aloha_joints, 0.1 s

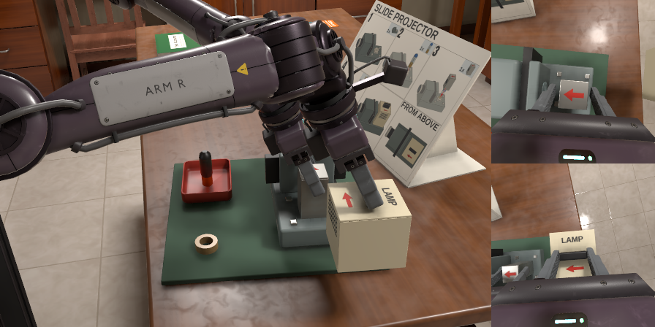R joints 17 23 -24 89 -46 -65 -109, 561 -171 221, 41 0 -91, 0 -100 0, 49. L joints 25 11 -57 71 -17 -62 -108, 518 9 126, 39 0 -92, 0 -100 0, 63. Torso joints 945. Base. Camera 383 -789 639, 2 86 -51, 100 -5 -4
[0.437, 0.199, -0.988, 1.247, -0.304, -1.078, -1.877, 0.57, 0.301, 0.397, -0.425, 1.547, -0.798, -1.138, -1.900, 0.45, 0.945, 0.000, 0.000, 0.000]

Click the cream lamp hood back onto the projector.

[0.414, 0.219, -0.907, 1.371, -0.391, -1.176, -1.860, 0.57, 0.300, 0.397, -0.425, 1.549, -0.799, -1.138, -1.900, 0.36, 0.945, 0.000, 0.000, 0.000]
